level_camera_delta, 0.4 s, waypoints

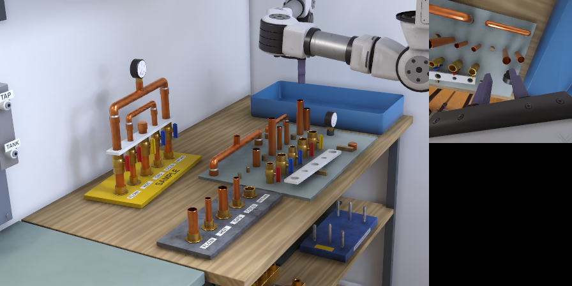R 239 562 2068, 0 100 -1, 10 1 100, 34. Base. Camera 756, -1 34 94, 100 4 0

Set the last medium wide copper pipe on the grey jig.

R521553553501500500500 B500500500
